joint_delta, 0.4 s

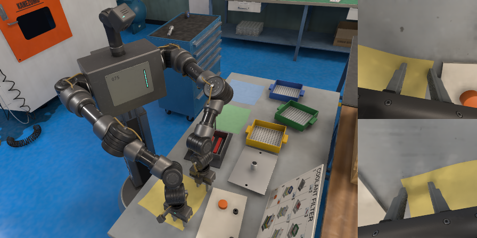R joints 85 -9 -136 41 -52 29 -143, 638 -75 18, 0 0 -100, -90 -44 0, 40. L joints 89 5 -128 78 -53 7 101, 549 105 17, -1 0 -100, 90 43 -1, 40. Torso joints 796. Base. Camera 1153 -276 1041, -69 34 -64, 51 86 -9

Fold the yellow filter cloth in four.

R495497496492503504498500 L485508528492476486483500 T497 B500500500
